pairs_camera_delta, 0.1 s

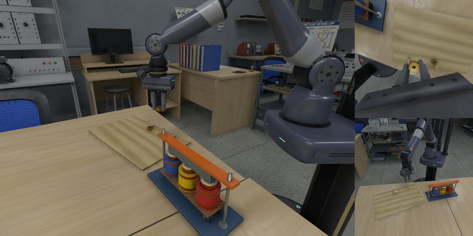R -70 -41 722, -1 92 39, -95 -13 27, 26. Base. Camera 1160, 1 -92 -39

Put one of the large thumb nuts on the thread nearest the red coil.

position x=+20 y=+3 z=-45 rotation rx=+0.1 ry=-8.3 rz=-3.6 grip=-8 | base forward=+0 left=+0 turn_left=+0.0
